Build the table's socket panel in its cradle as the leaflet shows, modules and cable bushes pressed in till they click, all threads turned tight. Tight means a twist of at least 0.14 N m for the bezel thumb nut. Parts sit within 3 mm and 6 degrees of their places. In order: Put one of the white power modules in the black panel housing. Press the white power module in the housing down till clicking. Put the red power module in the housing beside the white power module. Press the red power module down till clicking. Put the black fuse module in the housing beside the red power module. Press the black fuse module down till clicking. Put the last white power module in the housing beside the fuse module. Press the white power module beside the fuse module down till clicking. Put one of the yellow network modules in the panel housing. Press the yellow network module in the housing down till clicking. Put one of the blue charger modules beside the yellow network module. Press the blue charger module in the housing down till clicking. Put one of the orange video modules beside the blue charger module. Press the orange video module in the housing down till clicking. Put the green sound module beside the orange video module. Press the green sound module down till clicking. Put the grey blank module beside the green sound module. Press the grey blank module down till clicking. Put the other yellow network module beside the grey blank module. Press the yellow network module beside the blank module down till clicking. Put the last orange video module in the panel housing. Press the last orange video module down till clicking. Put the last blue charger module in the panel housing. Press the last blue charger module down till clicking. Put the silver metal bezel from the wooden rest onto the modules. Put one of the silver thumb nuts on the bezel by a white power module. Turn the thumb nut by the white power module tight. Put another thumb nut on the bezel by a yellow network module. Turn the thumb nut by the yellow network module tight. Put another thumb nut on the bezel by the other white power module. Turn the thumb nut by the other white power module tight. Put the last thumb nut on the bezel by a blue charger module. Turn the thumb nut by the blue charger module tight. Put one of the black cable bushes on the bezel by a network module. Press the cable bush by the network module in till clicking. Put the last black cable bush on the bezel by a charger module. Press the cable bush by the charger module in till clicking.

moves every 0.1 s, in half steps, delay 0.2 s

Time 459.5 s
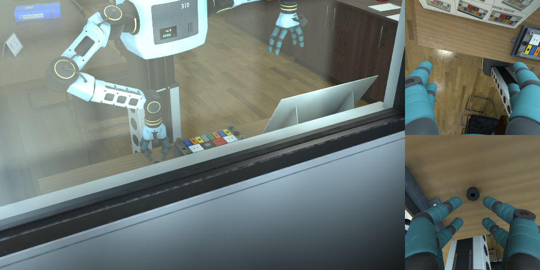C531 R450729614498600509402500482029t519477631i519523631m481523631r481477631e386639591 L575655683500600500419500442112t519566631i519434631m481434631r481566631e569618757

hold
hold
hold
R500500500
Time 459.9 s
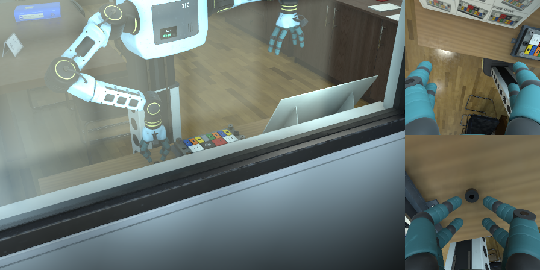C531 R450729614498600509402500482029t519477631i519523631m481523631r481477631e386639591 L575655683500600500419500442112t519566631i519434631m481434631r481566631e568618757

R502502501
hold
R499500502
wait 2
R499506502
R499514502
R497518500
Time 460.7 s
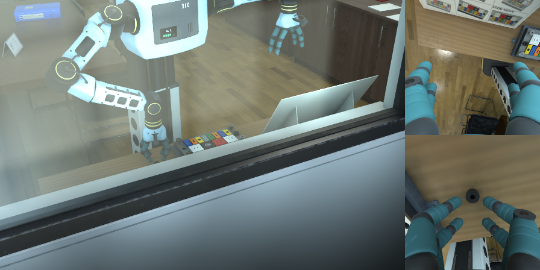C531 R451730614498600509402500482029t519477631i519523631m481523631r481477631e386639591 L575655683500600500419500442112t519566631i519434631m481434631r481566631e568618757

R497516500
R497510500
R499506502
R499504502
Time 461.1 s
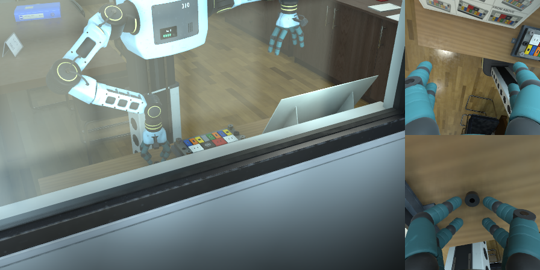C531 R451733614498600509402500482029t519477631i519523631m481523631r481477631e387641591 L575655683500600500419500442112t519566631i519434631m481434631r481566631e568618757

hold
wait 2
Rt500510500i500490500m500490500r500510500
Rt500503499i500496499m500496499r500505499
Rt500504500i500497500m500497500r500504500
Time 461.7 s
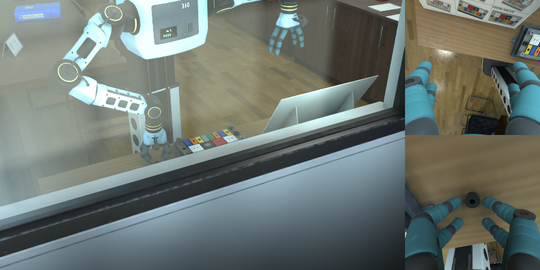C531 R451733614498600509402500482029t519477631i519523631m481523631r481477631e387641591 L575655683500600500419500442112t519566631i519434631m481434631r481566631e568618757

Rm500496500r500505500
Rt500499500i500501500
hold
Rt500502499i500498499r500502499
